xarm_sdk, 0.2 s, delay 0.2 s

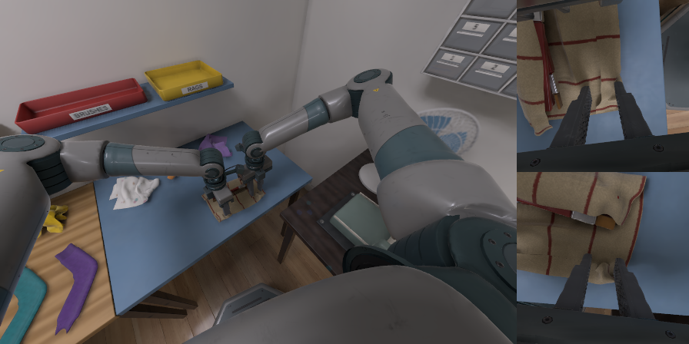R 526 -184 31, 1 -1 -100, 21 -98 1, 32. L 492 -37 34, 0 0 -100, -98 -20 0, 34. Base. Head -23 49. Camera 128 -31 650, 60 -25 -76, -38 -92 0
right.set_servo_cartesian([526.0, -184.4, 30.8, 179.5, -0.5, 12.4])
right.set_gripper_position(215)
left.set_servo_cartesian([491.7, -36.8, 34.4, -179.9, -0.1, -78.5])
left.set_gripper_position(224)
base.move(0.0, 0.0, 0.0)
head.move(-22.6, 49.2)

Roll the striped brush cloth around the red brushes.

right.set_servo_cartesian([525.5, -184.1, 15.2, 179.6, -0.5, 12.4])
left.set_servo_cartesian([491.8, -36.0, 19.8, -179.9, -0.1, -78.4])
